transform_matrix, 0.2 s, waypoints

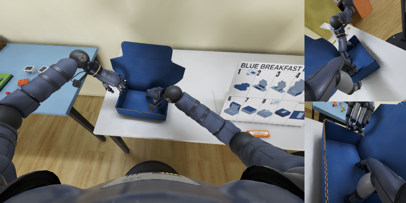R 491 -16 16, 2 1 -100, 80 61 2, 96, tips 16 -7 123, 21 103 125, 4 107 125, -12 105 122, -28 102 104. L 516 177 92, 6 -2 -100, 19 98 -1, 29, tips 15 -25 124, 21 -69 125, 4 -69 125, -12 -70 121, -27 -72 110. Base. Head -1 58. Camera 115 -1 636, 53 -1 -85, -2 -100 0
right matrix: -0.606 0.795 0.017 0.491 0.795 0.606 0.011 -0.016 -0.002 0.020 -1.000 0.016; gripper: 0.096; thumb: 0.016 -0.007 0.123; index: 0.021 0.103 0.125; middle: 0.004 0.107 0.125; ring: -0.012 0.105 0.122; little: -0.028 0.102 0.104
left matrix: -0.980 0.191 0.059 0.516 0.190 0.982 -0.022 0.177 -0.062 -0.011 -0.998 0.092; gripper: 0.029; thumb: 0.015 -0.025 0.124; index: 0.021 -0.069 0.125; middle: 0.004 -0.069 0.125; ring: -0.012 -0.070 0.121; little: -0.027 -0.072 0.110
base: 0.000 0.000 0.000
head: -0.021 1.017

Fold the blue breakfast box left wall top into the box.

right matrix: -0.609 0.794 0.000 0.491 0.794 0.609 0.003 -0.018 0.002 0.002 -1.000 0.007; gripper: 0.094; thumb: 0.016 -0.006 0.123; index: 0.021 0.104 0.125; middle: 0.005 0.102 0.126; ring: -0.012 0.104 0.122; little: -0.028 0.104 0.103
left matrix: -0.980 0.192 0.051 0.516 0.192 0.981 -0.009 0.179 -0.052 0.001 -0.999 0.070; gripper: 0.032; index: 0.021 -0.073 0.127; middle: 0.004 -0.072 0.127; ring: -0.012 -0.069 0.121
base: 0.000 0.000 -0.001
head: -0.018 1.013
